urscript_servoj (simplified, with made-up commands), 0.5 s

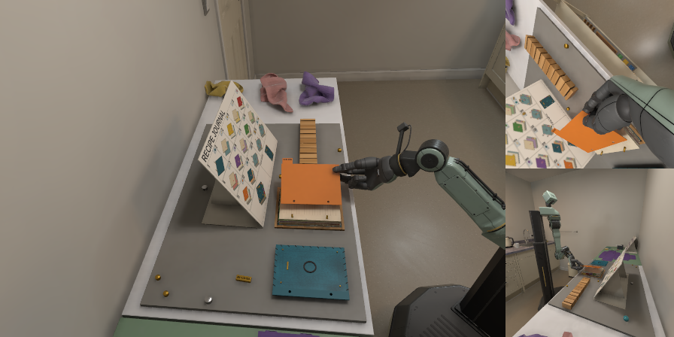R joints 76 -2 124 16 -71 137, 290 -514 102, 75 -65 -5, -27 -23 -94, 0, tips 19 49 148, 30 64 150, 8 64 149, -13 45 71. Torso joints 617. Base. Camera 875 8 817, -36 -65 -67, -83 55 -8
servoj([1.3237, -0.0400, 2.1688, 0.2858, -1.2476, 2.3827])
rq_move(255)
set_thumb([0.019, 0.049, 0.148])
set_index([0.030, 0.064, 0.150])
set_middle([0.008, 0.064, 0.149])
set_ring([-0.013, 0.045, 0.071])
set_torso([0.617])
set_base([0.000, 0.000, 0.0000])

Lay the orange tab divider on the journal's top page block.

servoj([1.2953, -0.0419, 2.1639, 0.2974, -1.2955, 2.4946])
set_thumb([0.022, 0.070, 0.139])
set_index([0.028, 0.053, 0.146])
set_middle([0.007, 0.055, 0.145])
set_base([0.000, 0.000, 0.0003])
